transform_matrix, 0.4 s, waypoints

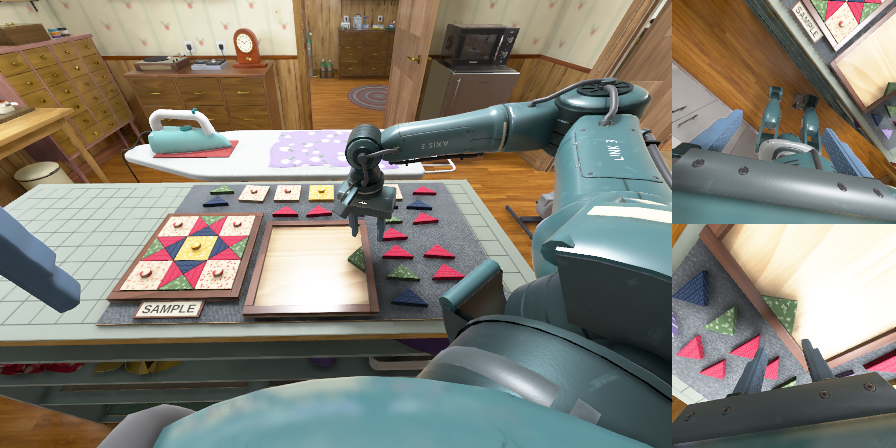R 383 -337 67, -6 -9 -99, 83 54 -10, 48. L 268 106 332, 0 0 -100, 0 -100 0, 110. Base. Head -35 43. Camera 97 -48 469, 60 -42 -68, -58 -82 0
right matrix: -0.549 0.834 -0.061 0.383 0.835 0.543 -0.089 -0.337 -0.041 -0.100 -0.994 0.067; gripper: 0.048
left matrix: 1.000 0.002 0.001 0.268 0.002 -1.000 -0.002 0.106 0.001 0.002 -1.000 0.332; gripper: 0.110
base: 0.000 0.000 0.000
head: -0.614 0.750

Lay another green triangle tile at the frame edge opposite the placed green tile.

right matrix: 0.060 0.998 -0.026 0.412 0.997 -0.061 -0.036 -0.408 -0.038 -0.024 -0.999 0.067
left matrix: 1.000 0.002 0.001 0.269 0.002 -1.000 -0.002 0.106 0.001 0.002 -1.000 0.332
head: -0.612 0.750
